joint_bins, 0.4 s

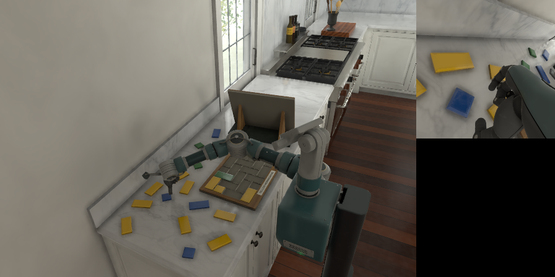R joints 96 8 -111 57 -110 84 -77, 706 -51 59, -2 1 -100, 63 -77 -1, 33, tips 15 14 109, 15 81 110, 6 43 74, -10 40 66, -21 39 60. Torso joints 714. Base. Camera -98 814 1110, 45 -70 -55, -86 -51 -6

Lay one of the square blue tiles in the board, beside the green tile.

123 124 127 122 126 122 126 87 128 128 128 128 128 128 128 128 128 128 128 128 128 128 128 128 128 128 128
